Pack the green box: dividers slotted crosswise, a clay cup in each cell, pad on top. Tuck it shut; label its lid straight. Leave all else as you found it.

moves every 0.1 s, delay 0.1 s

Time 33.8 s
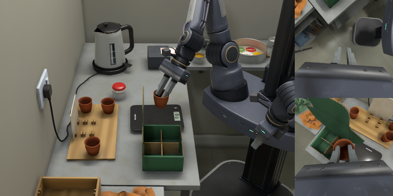C536 R515711544453579461436500577023e554622632 L590710483478595521569500573016e678645489

R496523452
R493525454501501499500
R491526458
R490527463
R489525477500500500500
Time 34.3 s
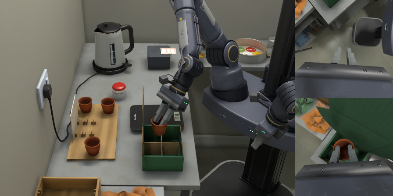C536 R513724520454580462437500578023e533632606 L590710483478595521569500573016e679644490

R490520492
R493511501
hold
hold
hold
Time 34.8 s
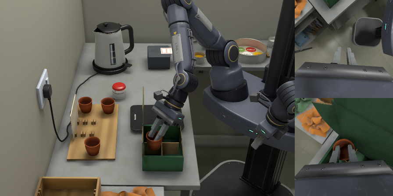C536 R509732514454580463437500578023e528637597 L590710483478595521569500573016e679644490

R498511501
R497524500
R497533500
R498533501
R499527502
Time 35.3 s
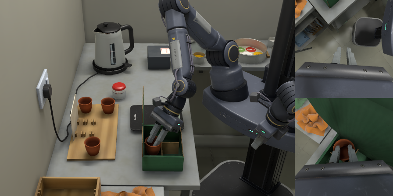C536 R508740513454580463437500578023e526641593 L590710483478595522569500573016e679645490

R500518501
R501508501
hold
hold
R500499501500500500490
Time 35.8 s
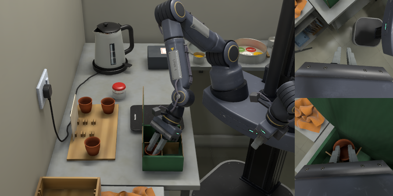C536 R508749513454580462437500578023e523646589 L590710483478595521569500573016e679644490

R500499501500500500490
R500499501500500500490
R500499501500500500490
R500500501500500500495
hold
hold
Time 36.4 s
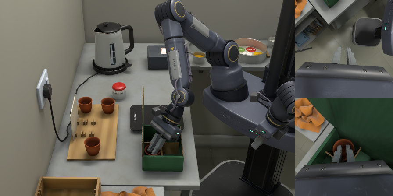C536 R508749513454580463437500578007e523646589 L590710483478595522569500573016e679644490

hold
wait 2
R500486501
R501472501
R503457499498499499500
R505449496496497498500
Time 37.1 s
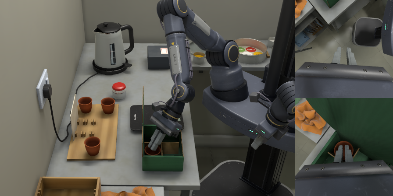C536 R508742514454580462437500578006e525642591 L590710483478595522569500573016e679644490

R507444493493494496500
R510445490491491493500e510485537
R510444489490489492500e506490537
R508443490490489492500e504494535
R503444492492489493500e500498530
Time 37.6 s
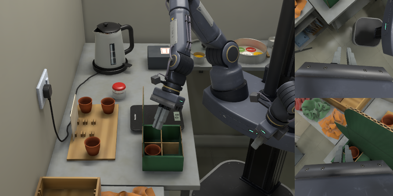C536 R512714509468578446428517567006e531633609 L590709483478595522569500573016e679645490

R497445494494489493500e495504525
R485448498496490494500e490508520
R474455503499491495500e486512512
R461469508503494498500e482515504
R454486512506496501500
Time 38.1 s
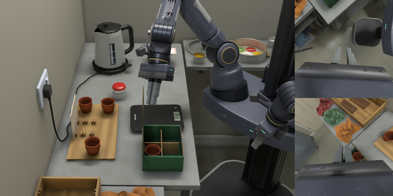C536 R505688507486577437421529553006e528635621 L590710483478595522569500573016e679645489

R449503514507499503500
R449515515508501505500 L501499501
R452526515507503506500
R455531514506504507500
R458538513505505507500
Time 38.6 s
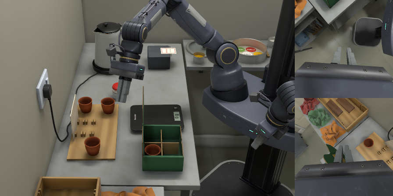C536 R479694514481583447419517556006e520642618 L590709483478595521569500573016e679645490

R463540511504505507500
R465545510502505507500e486516495
R468546509501506508500e486517495
R472547508499506507500e488515494
R475547507499505507500e490514491
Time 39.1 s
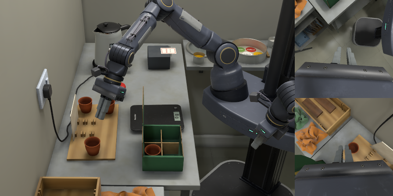C536 R460716518466582454424504564006e514649615 L590709483478595521569500573016e679644490

R480546506499504506500e491514489
R485543504499503505500e492514487
R492535502499502503500e493512489
R498526501
R501514501
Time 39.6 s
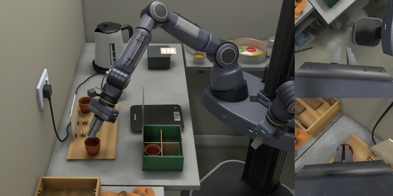C536 R452738520457578454427500568006e509656610 L590709483478595521569500573016e679645490

R501505501
hold
hold
R501506501
R500513501
R500517502
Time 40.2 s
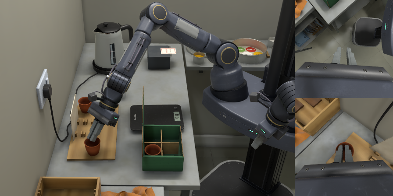C536 R452741520457578454427500568006e509658608 L590709483478595521569500573016e679644490

R500515502500501500519
R501508501
hold
hold
hold
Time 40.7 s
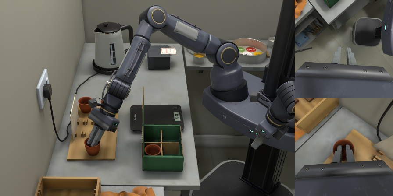C536 R452747520457578455428500569018e508660606 L590709483478595521569500573016e679644490

hold
hold
hold
R501487501
R501473501
R502457503
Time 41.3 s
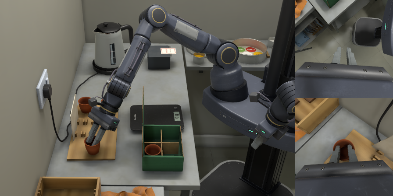C536 R452745520457578455428500569022e508659606 L590709483478595521569500573016e679644490

R504450506502500500500e510483516
R508450516506501500500
R512455526509502500500
R517458534512503500500
R520462539514503499500
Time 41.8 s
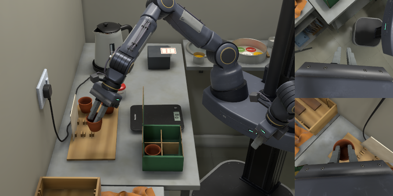C536 R455721528456582463429493570022e515648614 L590709483478595522569500573016e679645490

R524465539515503499500
R527466538515504499500
R533467536515504499500
R537469534514504498500e526481511
R542473528513504498500
